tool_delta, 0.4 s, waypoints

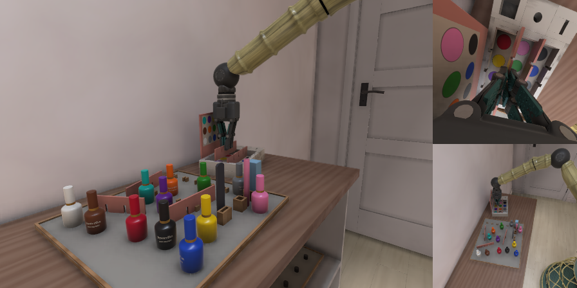R 31 174 798, -2 100 -3, 90 0 -44, 3. Camera 256, -1 21 98, 100 3 0

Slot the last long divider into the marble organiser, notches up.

R499500508500503500497
